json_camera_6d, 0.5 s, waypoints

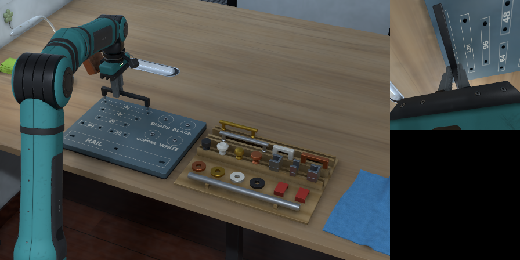R -248 -123 2092, 2 82 58, -43 52 -73, 13. Camera 1935, -2 -81 -58
{"arm": {"position": [-0.248, -0.123, 2.092], "rotation": [0.902, 0.237, -0.361, -0.432, 0.525, -0.734], "gripper": 0.013}}

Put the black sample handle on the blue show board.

{"arm": {"position": [-0.246, -0.121, 2.093], "rotation": [0.902, 0.237, -0.361, -0.432, 0.525, -0.734], "gripper": 0.000}}
